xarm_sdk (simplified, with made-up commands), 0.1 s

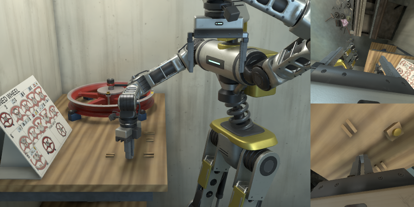R 432 -65 21, 0 0 -100, -77 -64 0, 11. L 340 350 433, 0 0 -100, 89 -46 0, 110. Base. Camera 799 1035 616, -38 -87 -32, -92 40 -1
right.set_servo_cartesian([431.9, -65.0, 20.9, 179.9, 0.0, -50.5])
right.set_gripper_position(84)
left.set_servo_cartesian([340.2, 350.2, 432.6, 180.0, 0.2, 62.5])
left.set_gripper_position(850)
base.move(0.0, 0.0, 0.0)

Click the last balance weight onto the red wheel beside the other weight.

right.set_servo_cartesian([422.2, -81.5, 46.9, 179.9, 0.0, -53.5])
right.set_gripper_position(0)
left.set_servo_cartesian([340.0, 350.3, 432.7, 180.0, 0.2, 62.5])
base.move(0.2, 0.0, 0.0)
